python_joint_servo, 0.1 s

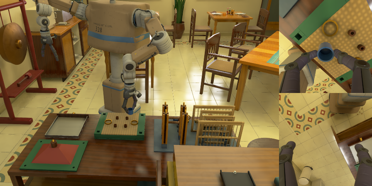R joints 126 41 -128 119 -67 17 73, 345 -303 329, 0 -1 -100, 0 100 -1, 126, tips 0 -74 146, 0 74 147. L joints 75 49 -110 102 -61 -15 -47, 321 336 111, 0 -1 -100, 99 -13 0, 30, tips 0 24 146, 0 -23 146. Torso joints 735. Base. Camera 1290 1042 854, -74 -49 -47, -55 84 -1
right.servo_j([2.192, 0.713, -2.228, 2.079, -1.163, 0.292, 1.272])
right.gripper.move(0.126)
right.move_thumb(0.000, -0.074, 0.146)
right.move_index(0.000, 0.074, 0.147)
left.servo_j([1.311, 0.858, -1.914, 1.782, -1.065, -0.269, -0.819])
left.gripper.move(0.030)
left.move_thumb(0.000, 0.024, 0.146)
left.move_index(0.000, -0.023, 0.146)
torso.move(0.735)
base.move(0.000, 0.000, 0.000)

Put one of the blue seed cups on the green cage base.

right.servo_j([2.192, 0.714, -2.228, 2.081, -1.163, 0.292, 1.272])
left.servo_j([1.300, 0.715, -1.864, 1.667, -1.107, -0.248, -0.621])
left.gripper.move(0.015)
left.move_thumb(0.000, 0.014, 0.143)
left.move_index(0.000, -0.008, 0.142)
